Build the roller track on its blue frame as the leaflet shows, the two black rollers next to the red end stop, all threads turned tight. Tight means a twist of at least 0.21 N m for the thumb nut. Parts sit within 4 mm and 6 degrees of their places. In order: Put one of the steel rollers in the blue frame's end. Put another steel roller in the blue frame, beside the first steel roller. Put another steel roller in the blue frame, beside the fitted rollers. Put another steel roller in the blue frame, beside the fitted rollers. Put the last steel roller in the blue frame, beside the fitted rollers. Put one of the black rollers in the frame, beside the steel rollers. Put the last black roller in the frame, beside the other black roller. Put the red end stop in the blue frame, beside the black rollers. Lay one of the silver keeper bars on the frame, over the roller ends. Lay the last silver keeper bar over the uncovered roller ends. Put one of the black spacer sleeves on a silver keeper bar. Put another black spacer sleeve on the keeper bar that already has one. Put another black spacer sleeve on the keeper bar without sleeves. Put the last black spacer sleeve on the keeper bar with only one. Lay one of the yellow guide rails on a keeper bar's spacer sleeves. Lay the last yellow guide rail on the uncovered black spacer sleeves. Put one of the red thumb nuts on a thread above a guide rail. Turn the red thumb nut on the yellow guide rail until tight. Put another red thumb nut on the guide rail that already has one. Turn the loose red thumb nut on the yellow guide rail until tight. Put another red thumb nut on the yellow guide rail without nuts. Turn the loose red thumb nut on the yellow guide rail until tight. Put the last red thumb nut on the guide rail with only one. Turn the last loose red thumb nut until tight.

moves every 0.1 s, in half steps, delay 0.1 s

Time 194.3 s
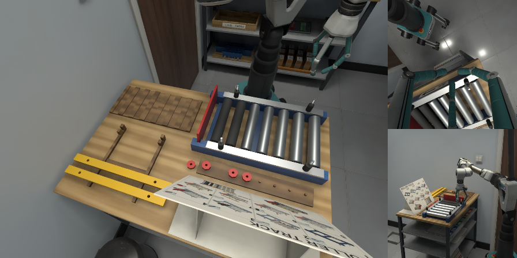C555 R602627398500600500524500403030t500479699i518510699m481511699e510553399

B471443575
B472447570
B475452564
B478457557
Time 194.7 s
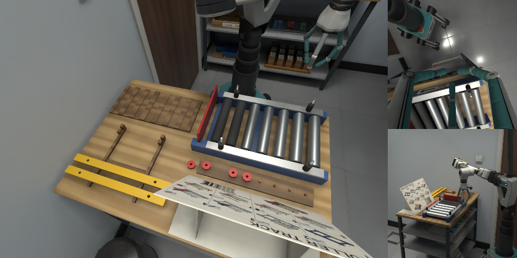C555 R599627405500600500544500410030t500479699i518510699m481511699e510552387

B481463549
B483470541
B487477532
B491484522
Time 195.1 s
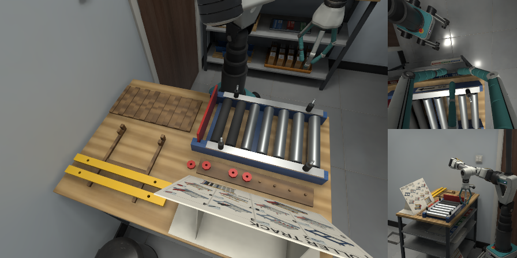C555 R597627409500600500556500417030t500479699i518510699m481511699e512552378

B495491511
hold
hold
hold
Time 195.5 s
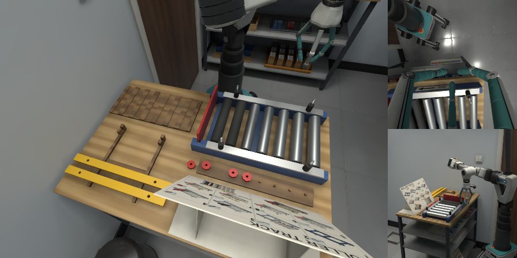C555 R597627410500600500558500419030t500479699i518510699m481511699e513552376

hold
hold
R473498484500504500500
R447498465500508500500
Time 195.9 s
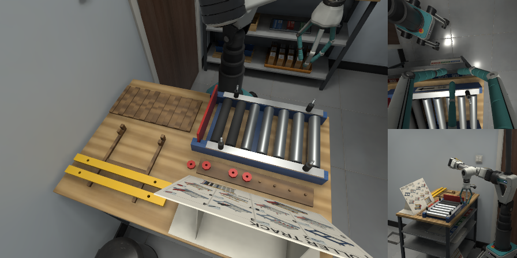C555 R597627410500600500558500419030t500479699i518510699m481511699e513552376

R414498445500514500500
R395500433500516500500
R386500426500520500500
R382500424500520500500e363546534
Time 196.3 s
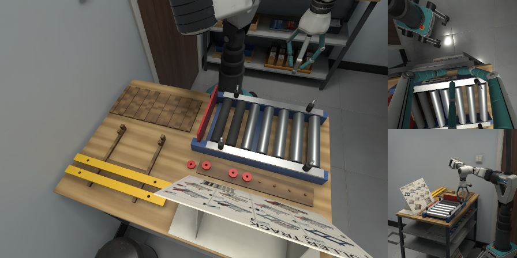C555 R582627400500600500551500414030t500479699i518510699m481511699e497556377

R382498424498520502500e368542543
R384498424498518502500
R384498422498518502500
R384500422500520502500
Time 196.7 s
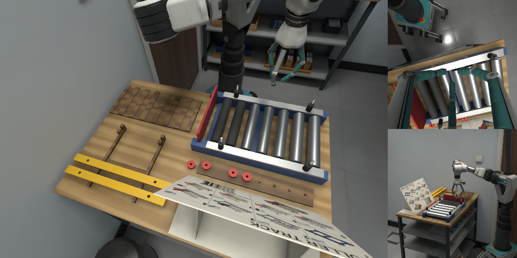C555 R562628386501600500541500409030t500479699i518510699m481511699e474564383

R384500422500520502500
R384498424500520502500
R384498424498520502500
R382498424498520502500
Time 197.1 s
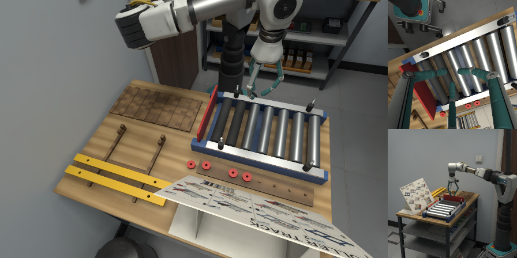C555 R542628372501600501530501405030t500479699i518510699m481511699e457573393

R382498422498520502500
R382500424498518502500
R382500424498518502500
R382500426498520502500e467526539
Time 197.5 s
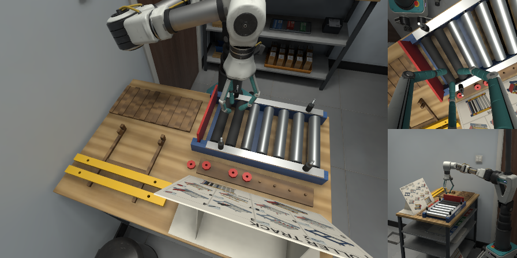C555 R522628358501600500519500402030t500479699i518510699m481511699e446580402

R380504429500520502500
R377508433500520502500
R375512439498520502500
R374514445498520502500
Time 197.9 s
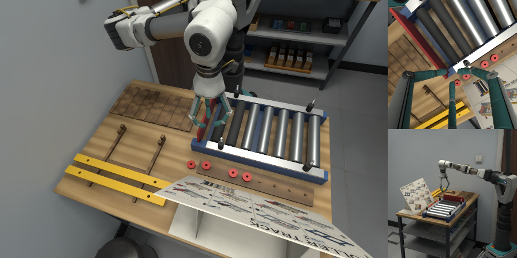C555 R501629345500600501507501400030t500479699i518510699m481511699e441584408

R372520451498520502500
R369524455498520502500
R369528461498520502500
R367530464498520502500
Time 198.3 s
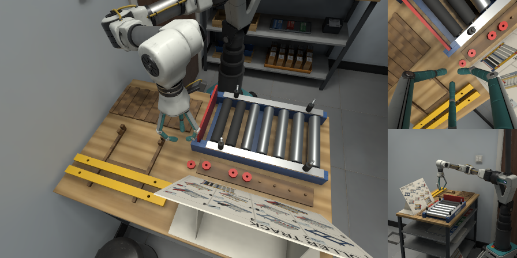C555 R479634336500600501495501400030t500479699i518510699m481511699e437585414

R368530467498518502500
R368532467498518502500
R368532467498518502500
R368532467498520502500
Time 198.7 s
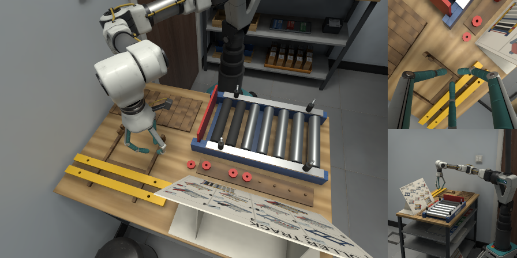C555 R456639329500600500484500401030t500479699i518510699m481511699e434586418

R368532467498520502500
R376534471498520502500
R404542478500516502500
R437548487498514502500
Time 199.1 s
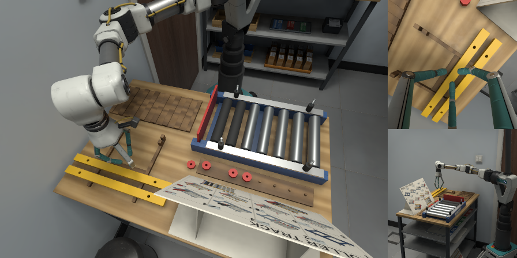C555 R433646323501600500472500404030t500479699i518510699m481511699e435585416

R470536495
R490516501498504502500
hold
hold
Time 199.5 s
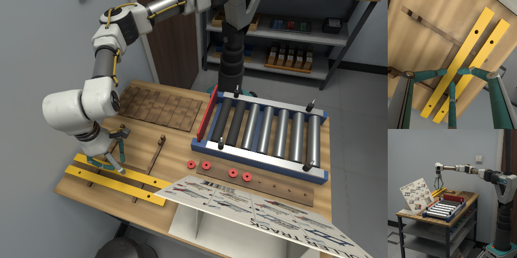C555 R427652322500600500468500405030t500479699i518510699m481511699e436584415

hold
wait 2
R504496504
hold
R504496504
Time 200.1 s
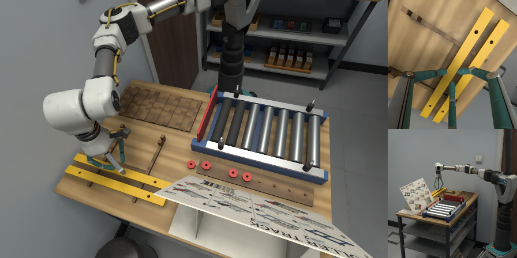C555 R427652322500600500468500405030t500479699i518510699m481511699e436584415

hold
hold
Rt500497500i508505501m493505501
Rt500497501i509505502m491505502
Ri509505502m492505502
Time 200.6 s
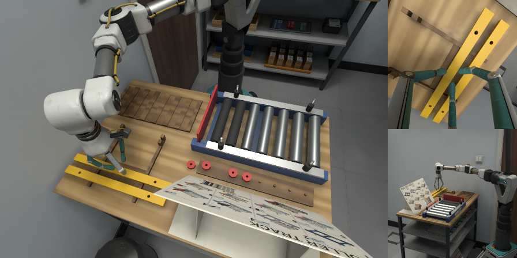C555 R428652322500600500468500405037t500477699i522513700m477513700e436584415

Ri508505501m493504501
Ri506504500m494504500
Ri506504500m494503500
Ri506504500m494503500
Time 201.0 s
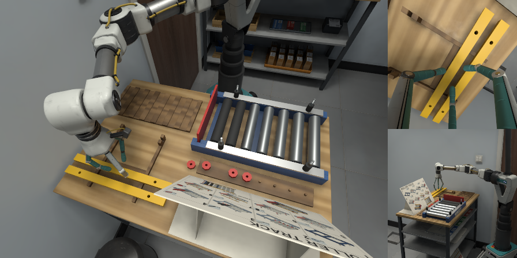C555 R428652322500600500468500405053t500476700i532519701m468519701e436584415

Ri506503500m494503500
Ri506503499m495503499
Ri506503499m495503499
Ri506503499m495503499
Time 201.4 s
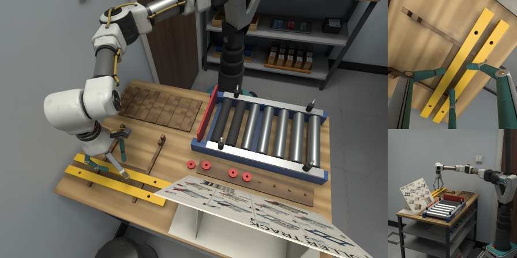C555 R428652322500600500468500405063t500476700i539523700m461522701e436584415

Ri506504499m494504499
Rm495503499
R502500504
R504518504
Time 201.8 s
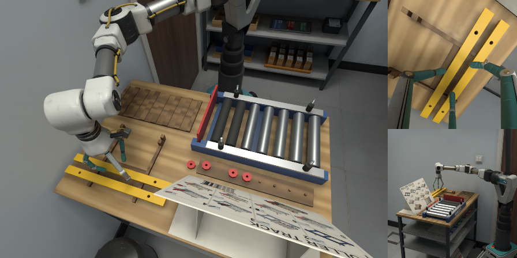C555 R428652322500600500468500405074t500476700i546527699m454526700e436584415

R506538504500502498500
R504550502
R502552502
R502542502
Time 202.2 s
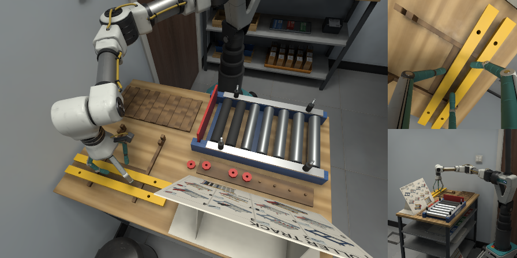C555 R428658322500600500467500406075t500476700i546527699m454527699e436584415

R502534504
hold
hold
R502498504
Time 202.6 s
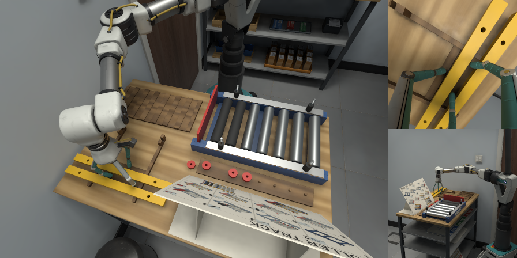C555 R428664322500600500467500406075t500476700i546527699m454527699e436584415

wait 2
Rt500508501i487492500m513492500
hold
Rt500509500i489494500
Rt500511499i494497500m506496500
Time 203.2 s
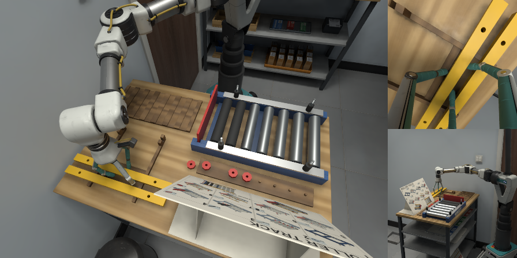C555 R428664322501600500467500406056t500482701i537521699m463521700e436584415

Rt500511499i494495500m507495500
Rt500513497i493493499m509493499
Rt500516495i493491499m510491498
Rt500518494i493489498m509489498
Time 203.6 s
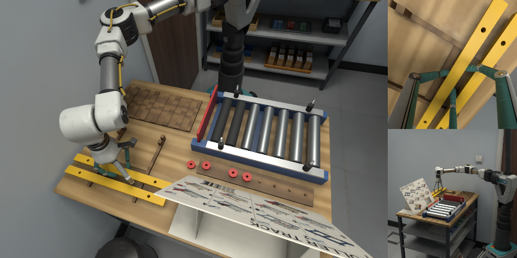C555 R428664322501600500467500406050t500485702i533521700m467521700e436584415

Ri493487498m507487497
hold
hold
R502474504
R501448506
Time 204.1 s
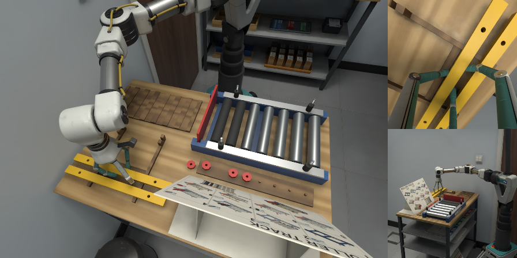C555 R428664322501600500467500406048t500485702i533521700m469521699e436584415

R505412514
R510388527
R518378548e486508523
R526382566
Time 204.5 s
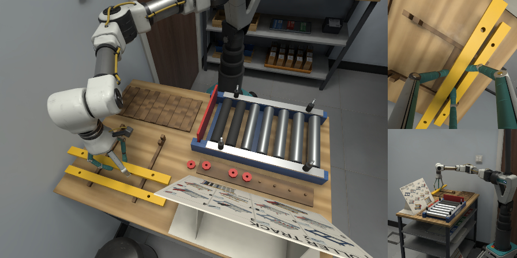C555 R429650324501600500467500406048t500485702i533521700m469521699e434584417

R550396575
R572410570e481486536
R602434549e493472513
R622456527e505470488
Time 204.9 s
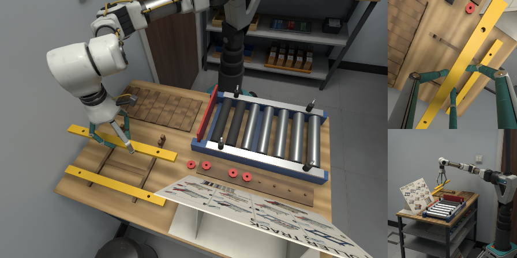C555 R438633335500600499467499406048t500485702i533520700m469521699e430585425

R634478503
R640488488
R636494484
R638496480
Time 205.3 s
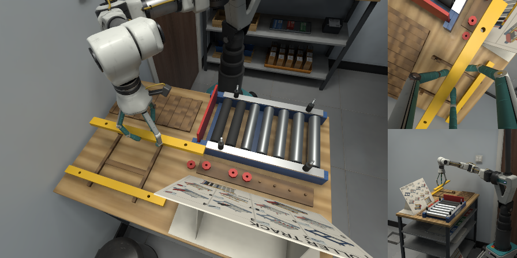C555 R460629336500600500467500406048t500485702i533520700m469521699e432581422

R638496478
R638496480
R638496482500498500500
R638496482
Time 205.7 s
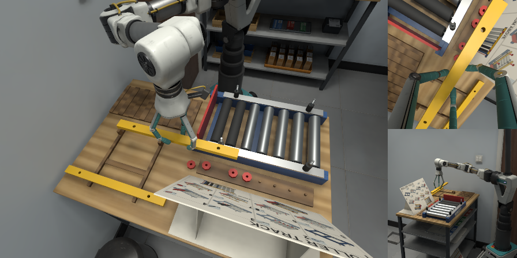C555 R484629332500600500467500406048t500485702i533520700m469521699e439580411

R638496480
R636496480
R636496480e572492428
R636496480e580486431
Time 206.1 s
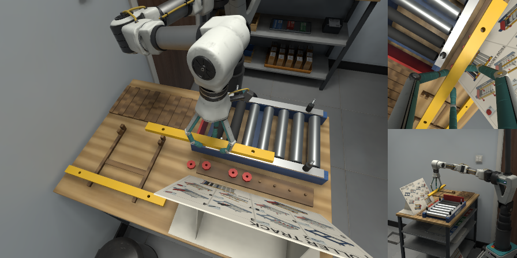C555 R508629328500600500468500405048t500485702i533520700m469521699e450580398

R636494480e586488435
R636494482e592490436
R636498480e600496438
R630500481e597496446
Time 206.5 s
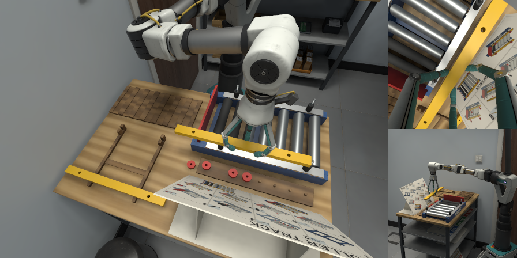C555 R531629324500600500468500405048t500485702i533520700m469521699e464578387

R602514487
R565530493
R530528499
hold
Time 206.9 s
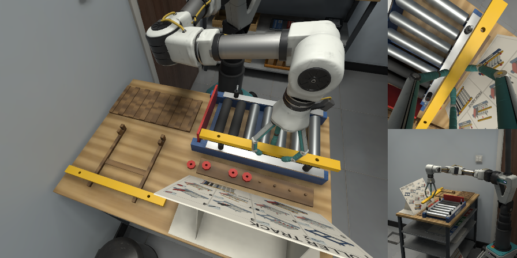C555 R548633321500600500468500405048t500485702i533520700m469521699e478578379

hold
hold
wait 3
R498496504
hold
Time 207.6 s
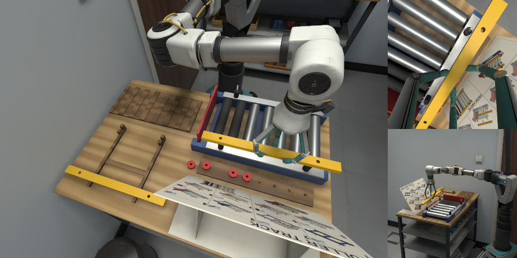C555 R549634321500600500468500405048t500485702i533520700m469521699e479579379

hold
hold
hold
R506502519502502498500
R513508531504502498500
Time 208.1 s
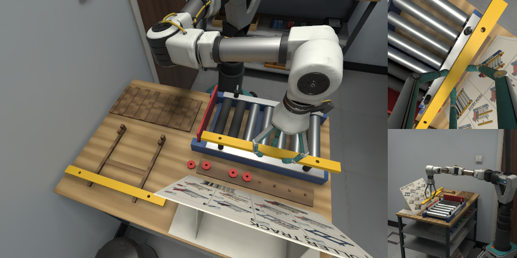C555 R548634321500600500468500405048t500485702i533520700m469521699e478579379

R513516531506502499500
R508518521
R501520508502500498500
R500518504
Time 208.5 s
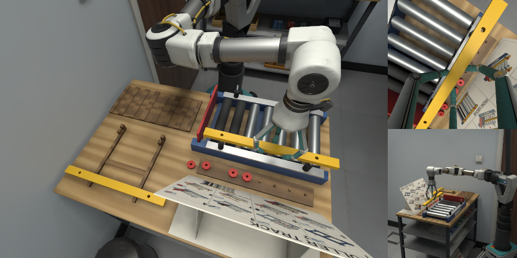C555 R550637325501600503467503406048t500485702i533520700m469521699e478580380

R500510504
hold
hold
hold
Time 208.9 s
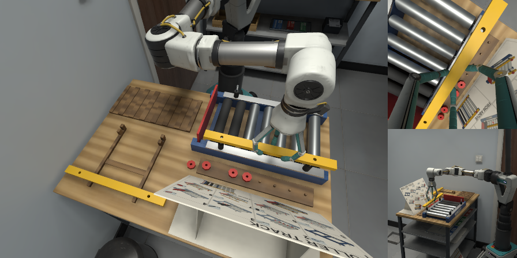C555 R550640326502600503467503406048t500485702i533520700m469521699e477580380

R498510502
R498522502
R498530504
R500526504
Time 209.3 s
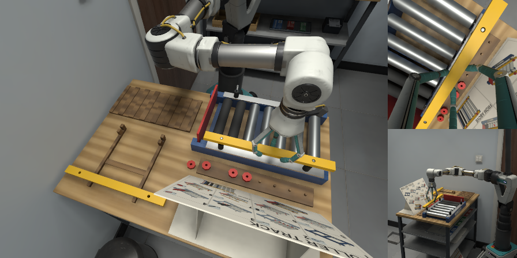C555 R550642325502600503467503406048t500485702i533520700m469521699e477581380

hold
hold
hold
hold
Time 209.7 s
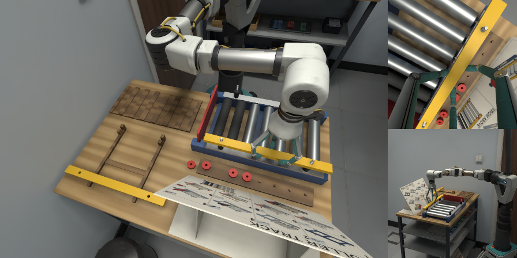C555 R550645325502600503467503406048t500485702i533520700m469521699e476582380

Rt500492499i512507500m488507500
Rt500494498i516509501m484509501
Rt500495498i516509501m484509501
R500498504t500491499i510505499m489506499
Rt500494500i501500499m498500499
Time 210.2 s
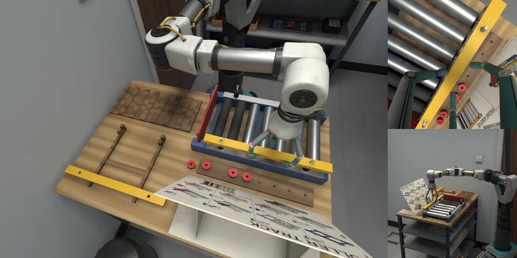C555 R550645326502600503467503406074t500479700i547528701m454529700e476582380

Rt500498500i497498499m501498500
Ri496497500m503497501
Rt500502500
hold
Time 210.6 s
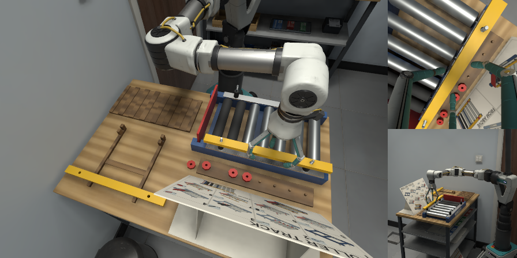C555 R550645326502600503467503406077t500475700i547527700m453528700e476582380

Rm500499500
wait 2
R500476502
R494456501
R469440507
R437442515
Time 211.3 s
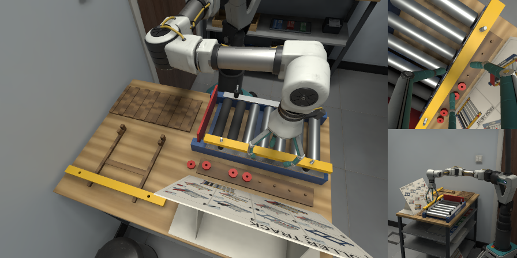C555 R550643325502600503467503406075t500475700i546527700m453527700e476582380

R400458524
R377476530498500502500
R367492533
R363496532
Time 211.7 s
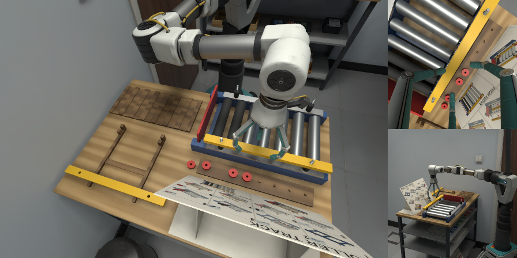C555 R536635328502600502467503406075t500475700i546527700m453527700e465580386

R363498530
R363498528
R364500520
R362502512e438502567
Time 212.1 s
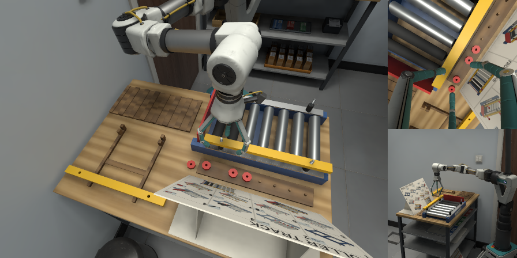C555 R512635333502600502467502406075t500475700i546527700m453527700e449580399

R361506500500500502500e449508558
R363510488
R366512476
R368516467
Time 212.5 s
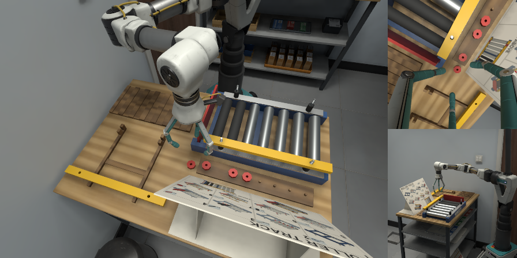C555 R488636333501600501467502406075t500475700i546527700m453527700e440581410

R371518461498500502500
R369518457
R369518457
R371518455
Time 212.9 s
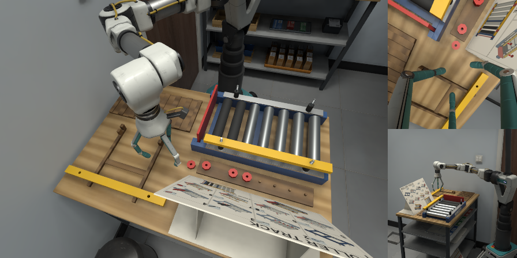C555 R465640326501600502467502406075t500475700i546527700m453527700e437580413

R373518455
R373518455
R371518457496500504500
R377522457
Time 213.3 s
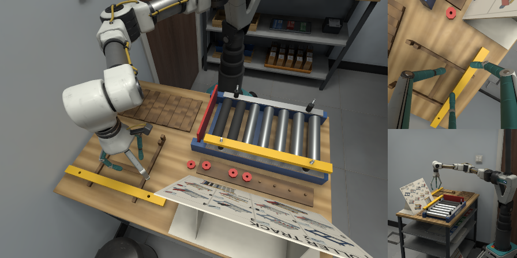C555 R443644318501600502467502406075t500475700i546527700m453527700e440580410

R406532470
R441540481
R472532494
hold
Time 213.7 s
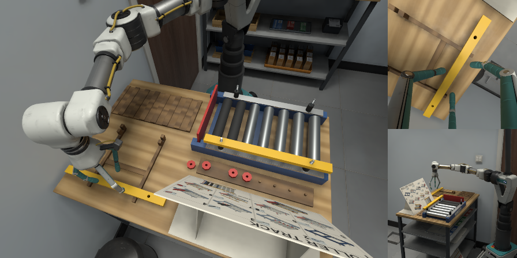C555 R425649311501600500467501406075t500475700i546527700m453527700e446581402

hold
hold
R506518503
R510538501
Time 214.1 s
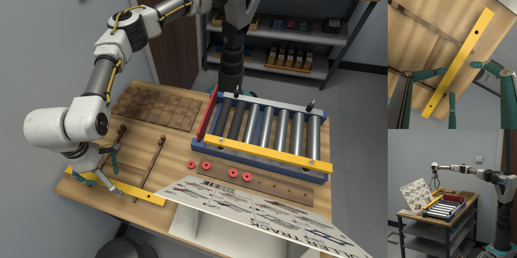C555 R423652310500600500467500406075t500475700i546527700m453527700e446581402

R510552501
R506552503
R504542504
R501532506
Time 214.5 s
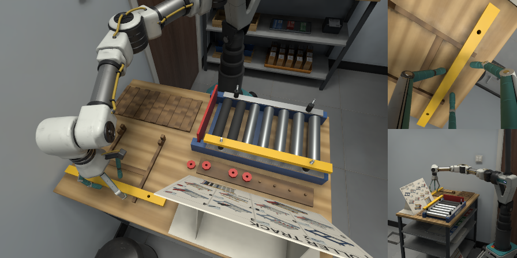C555 R424660310500600500467500406075t500475700i546527700m453527700e447582401

R501518506
hold
hold
hold
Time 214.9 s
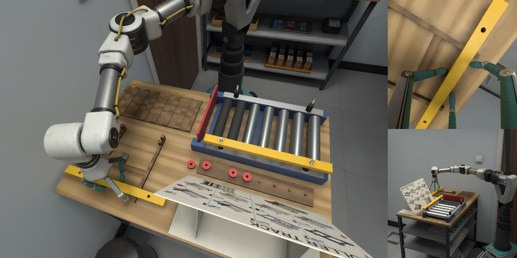C555 R424664310500600500467500406075t500475700i546527700m453527700e447582401

Rt500509501i488493500m510494500
Rt500507502i486492500m514492500
Rt500508501
Rt500511499i494496500m506496500
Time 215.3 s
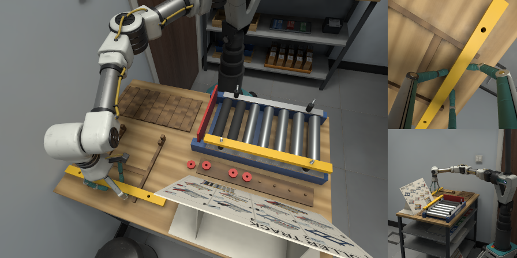C555 R424664310500600500467500406055t500482701i535521700m464521700e447582401

Rt500513497i494495499m507495499
Rt500515496i493493498m508493498
Rt500518494i493490497m509491497
Ri494488497m508489497
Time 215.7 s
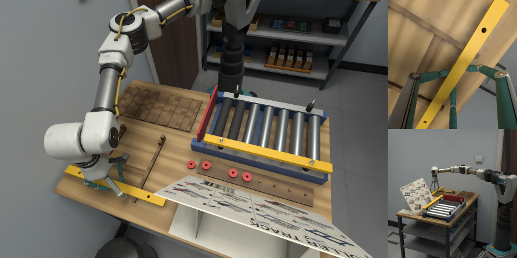C555 R424664310500600500467500406049t500485702i533522700m467521700e447582401

Ri494486498m507487498
Ri494484498m506484498
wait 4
R505496506
hold
